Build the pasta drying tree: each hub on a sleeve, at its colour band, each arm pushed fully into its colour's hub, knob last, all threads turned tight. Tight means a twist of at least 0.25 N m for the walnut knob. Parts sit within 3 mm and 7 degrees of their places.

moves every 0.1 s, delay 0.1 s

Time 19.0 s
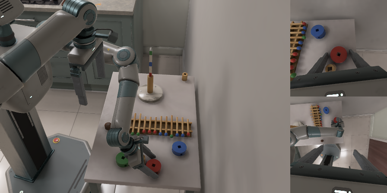C544 R459652418500600500470500404128e402611362 L512767417554584505508500400088e480677493

L499499501499500500460
L499499501499500500460
L499499501500500500460
L499499501500500500490
L499498501500500500490
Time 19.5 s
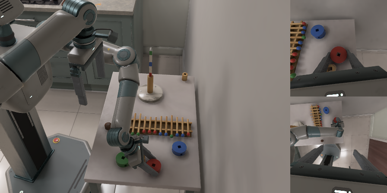C544 R459652418500600500470500404128e402611362 L512767417554584504508500400065e481677493

L500494501500500500490
L501487502
L506475508
L510465516
L513456529
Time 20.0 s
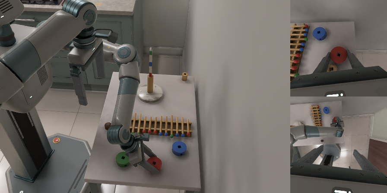C544 R459652418500600500470500404128e402611362 L514762418554584504508500400065e481675494

L512453540500498500500
L508452548500497500500
L504454552500496500500
L500455554500496500500
L498455555500495501500
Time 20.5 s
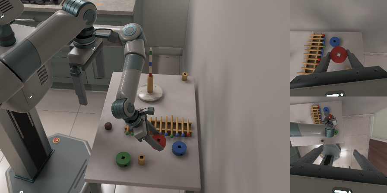C544 R459652418500600500470500404128e402611361 L518743436554584505511499401065e487660511

L496456556501495501500
L495457556501495501500
L494458556501495500500
L493458557501495500500
L493459558501496500500
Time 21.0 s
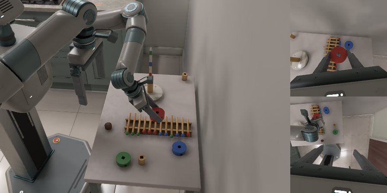C544 R459652418500600500470500404128e402611361 L516724460554584509517499402065e489646533

L492460558501496500500
L493460558500495500500
L493461559500495501500
L493461559500495501500e483479555
L493463560501495501500
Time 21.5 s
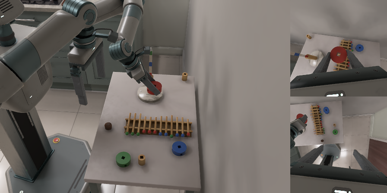C544 R459652418500600500470500404128e402611361 L513707485553584512523499403065e485636558

L493463560501495500500
L494465560501495500500
L495466561501496500500
L495468562501495500500
L496471563500495500500e472501555
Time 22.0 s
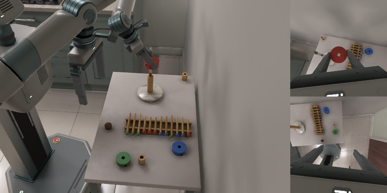C544 R459652419500600500470500404128e402611361 L511692511552584516529500404065e476630583

L497475563500495500500e471505553
L498485558500496500500e473509547
L498495549501496500500
L499504533501496500500
L500509517501497500500
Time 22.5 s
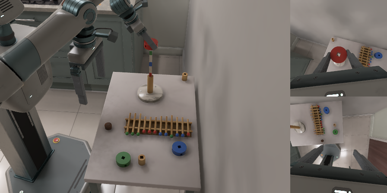C544 R459652419500600500470500405128e402611361 L510685536551584518535499406065e464633606

L499508506
L499504501
hold
hold
hold
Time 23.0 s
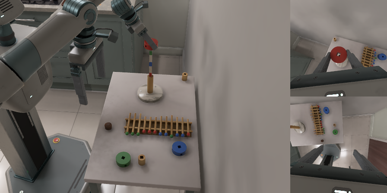C544 R459652419500600500470500404128e402611361 L510687539550584520537500407065e462635609

hold
L499499498
hold
L498498498
hold
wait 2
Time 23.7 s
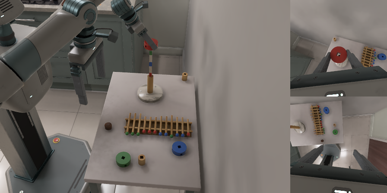C544 R459652419500600500470500404128e402611361 L510687538550584520537500407065e463635608

L499504499
L499509499500499500500
L498514499
L498516499
L498518499
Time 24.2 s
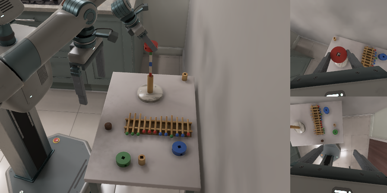C544 R459652419500600500470500404128e402611361 L510691538550584521538500408065e464636608

L499521500
L499531500
L499541500e508518500
L499550500e510522499
L499554499e511523498
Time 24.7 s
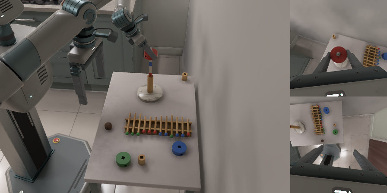C544 R459652419500600500470500405128e402611361 L510704538550584521538500408065e466642608

L499555500e511526499
L499555500e512526495
L498548500e510524497
L498540500e509520495
L498528500
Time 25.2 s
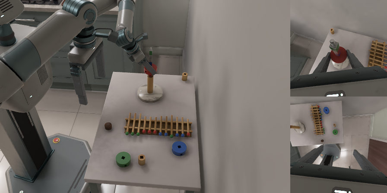C544 R459652419500600500470500404128e402611361 L510727538550584521538500408065e470652607

L499517499500500500523
L499508499
hold
L499500500
hold
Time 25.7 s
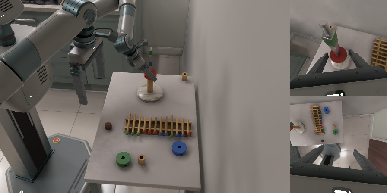C544 R459652419500600500470500404128e402611361 L510734538550584521538500408088e472656606

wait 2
L496494499
L493488497499501501500
L491476496
L492466497
L504456502
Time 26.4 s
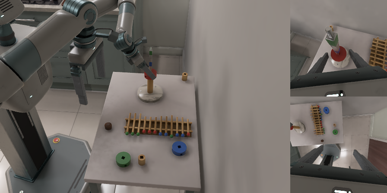C544 R459652419500600500470500405128e402611361 L508729537549585519537500407088e471655607

L519453508e488480507
L535456515
L545464521500501499500
L551477527
L553488531501502499466
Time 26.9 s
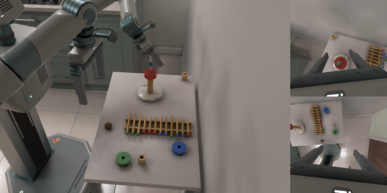C544 R459652419500600500470500404128e402611361 L520712542549585519537499407088e466648611

L550504534
L545519535
L535536533500501499500e495520512
L527547530500502499500
L519555525
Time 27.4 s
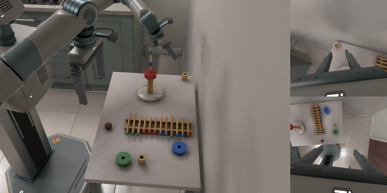C544 R459652419500600500470500405128e402611361 L540718557549585518535500406054e463654617

L516559521
L517560517500502499500
L520558514
L521550511500502499500e510517492
L520542508
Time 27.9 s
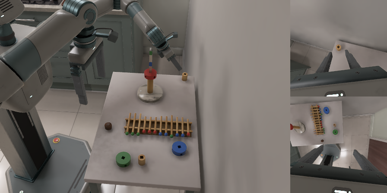C544 R459652419500600500470500404128e402611361 L549743566550585517533500406054e463664619

L516529506500501499500
L510519503500501499500
L505509501
hold
hold
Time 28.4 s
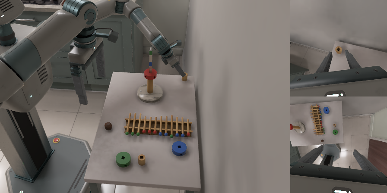C544 R459652419500600500470500404128e402611361 L555754568551584517532500405054e466669616

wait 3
L502502500
L506508502501500499500
L512518504
L516525505
L515525505
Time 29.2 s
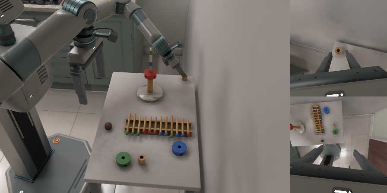C544 R459652419500600500470500405128e402611361 L557757568552584517531500405054e467670615

L512519503
L506510502
hold
hold
L499498499500500500460
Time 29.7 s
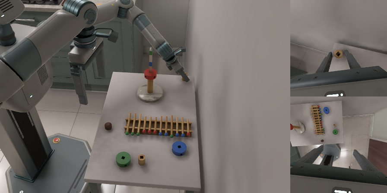C544 R459652419500600500470500404128e402611361 L562766570552584517531500405054e470674612

L499498499500500500460
L499498500500500500460
L499498500500500500490
L499497500500500500490
L499492499500500500490
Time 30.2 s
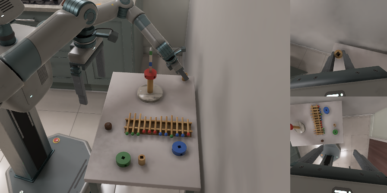C544 R459652419500600500470500405128e402611361 L562766570552584517531500405031e470674612

L498485499
L492472499500499500500
L485460499500497500500e492481508
L473449498500495500500
L463444496500493500500
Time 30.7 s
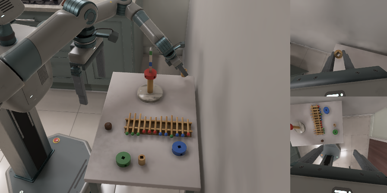C544 R459652419500600500470500405128e402611361 L559756570552584518533500406031e468670614

L457443493500492500500
L456443491500491501500
L458442489501491501500
L460440486501491501500
L463439484501491501500e500474495
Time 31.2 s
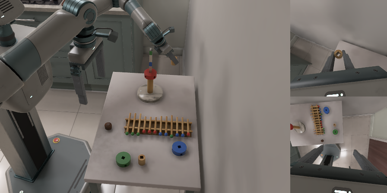C544 R459652419500600500470500405128e402611362 L544734567549584523543499410031e462662620

L466438482500491500500e502470491
L469437479500491500500
L470437477501492500500
L471438474501492501500
L472439471501491501500
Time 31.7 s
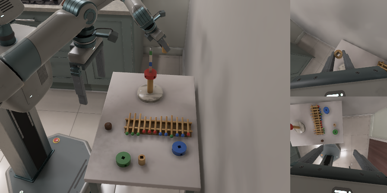C544 R459652419500600500470500404128e402611361 L528705558546584530555500416031e462650617

L471442466500491501500e509454466
L469447463500491500500e502441461
L467462462500491500500e498441461
L466479465500492500500e498451462
L473497475500493501500e500469471
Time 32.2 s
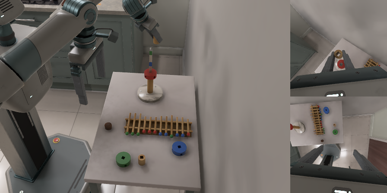C544 R459652419500600500470500404128e402611362 L517684545542584535564500423031e464629603

L483507486500495501500e501482481
L492508495
L497504499500498500500
hold
hold
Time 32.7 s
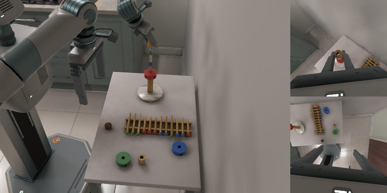C544 R459652419500600500470500404128e402611361 L510685539539584538570501428031e463620595

hold
L499505500499501500500
L499510500
L499515500
L499515500500500499500
L499516500
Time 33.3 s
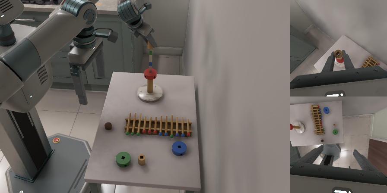C544 R459652419500600500470500404128e402611361 L510688539539584538570500428031e464622595

L498517500
L499524500
L500535500e510513496
L499542500
L499547499
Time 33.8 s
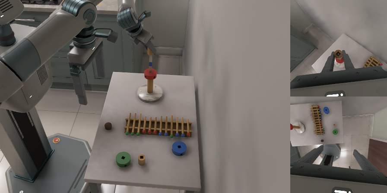C544 R459652419500600500470500404128e402611361 L510696539540584538570500428031e467626595

L499550499
L499549500
L499542499e513520494
L499534500
L499523499
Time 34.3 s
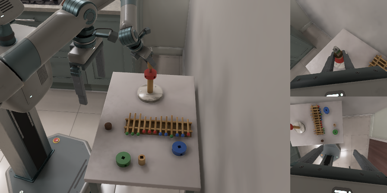C544 R459652419500600500470500404128e402611361 L510719539539584538570500428031e473635593

L499515499499500500523
L499507499
L499502500500500500500
hold
L499499500
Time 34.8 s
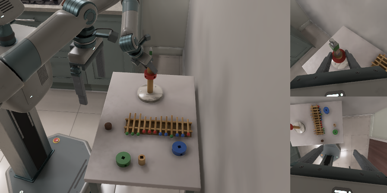C544 R459652419500600500470500405128e402611362 L510726538539584538570499428054e475639592

hold
hold
L496494498
L493490495
L486487488
L480490479500499501500
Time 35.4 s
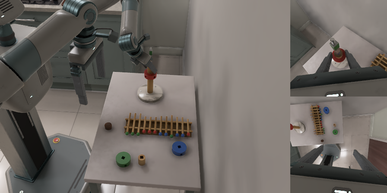C544 R459652419500600500470500405128e402611362 L509724537539584538570500428054e475638591

L477498463499499502500e514491461
L479507449498498503500e520496448
L491515439495498505500e521502443
L504519436494497506500
L518519437492496507500
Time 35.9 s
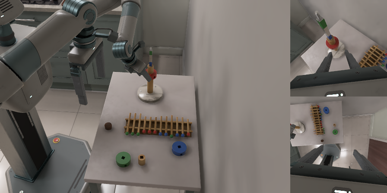C544 R459652418500600500470500405128e402611362 L502726519535586536571500430054e481635575

L527519440492496507535
L533518442491496507500
L536518443491497507500
L538518444491497506500
L538518444491497506500
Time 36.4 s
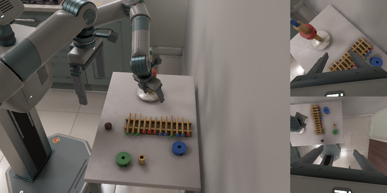C544 R459652418500600500470500404128e402611362 L514734492523593528576501435089e488643556

L538518444491496506500e508528454
L537519443491497506500e505528451
L535521443491497505500e503532448
L533522442491497505500
L531524442490496505500
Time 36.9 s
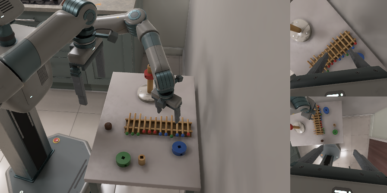C544 R459652418500600500470500404128e402611362 L529742470512598518579502438089e491655535

L527527443490496505500
L522530449490496505500
L515531457491497504500
L509526471492497503500
L504520484494498502500
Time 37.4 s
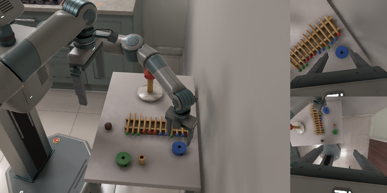C544 R459652418500600500470500404128e402611362 L539754446502600505582502443089e488673510

L502511496
hold
L500500501
hold
hold
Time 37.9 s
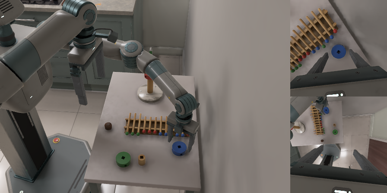C544 R459652418500600500470500404128e402611362 L541760441500600500583500445089e486678506

L499503502499500500500
L500507503
L499515503
L499520502
L499520501
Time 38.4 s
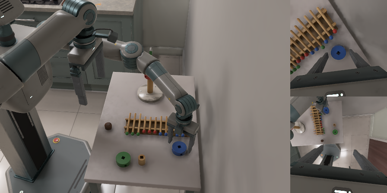C544 R459652418500600500470500405128e402611361 L541763441500600499583500445089e486680506

L499516501
hold
hold
hold
L499499502500500500460
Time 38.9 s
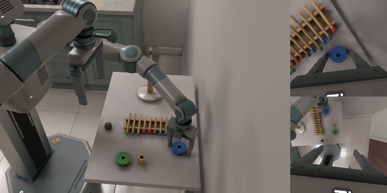C544 R459652418500600500470500404128e402611361 L541769441500600500583500445089e486684505

L499499502500500500460
L498499501500500500460
L498499501500500500490
L498498501500500500490
L499494502500500500490
L498487503
